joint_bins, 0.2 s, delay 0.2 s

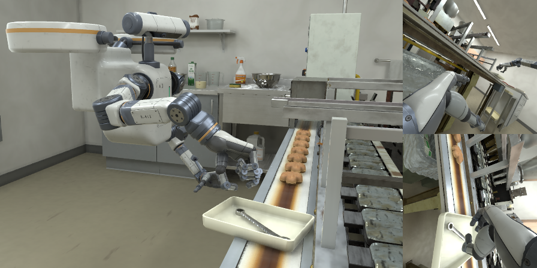R joints 56 75 -42 62 97 -56 -72, 515 -533 886, 33 -37 -87, 77 64 3, 10, tips 18 29 106, 18 65 107, 7 44 74, -10 40 66, -21 39 59. L joints -19 27 -20 72 -25 66 97, 260 72 663, 1 -99 -13, -90 5 -44, 96, tips 15 12 123, 21 -106 124, 4 -106 125, -13 -107 122, -28 -104 102. Torso joints 460. Camera 662 -1312 1176, -29 93 -21, 95 30 2

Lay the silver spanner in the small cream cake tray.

116 157 120 164 136 153 143 27 128 128 128 128 128 128 128 128 128 128 128 128 128 128 128 128 128 128 128 128 128 128 255 128 128 128 128 128 128 128 128 128 128 128 128 128 128 128 128
